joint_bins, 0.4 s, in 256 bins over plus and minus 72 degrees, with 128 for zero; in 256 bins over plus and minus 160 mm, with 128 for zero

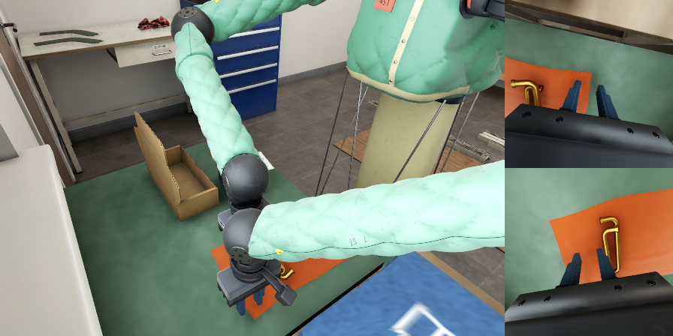R joints 77 12 -103 87 77 -73 -9, 730 144 802, 0 0 -100, -100 4 0, 30. L joints 87 41 -119 93 85 -59 -38, 793 250 781, 0 0 -100, 100 -4 0, 30. Torso joints 747. Base. Camera 974 514 1374, -45 -65 -61, -83 56 1

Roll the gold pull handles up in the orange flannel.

127 132 128 119 130 131 115 69 128 128 128 128 128 128 128 69 129 128 128 128
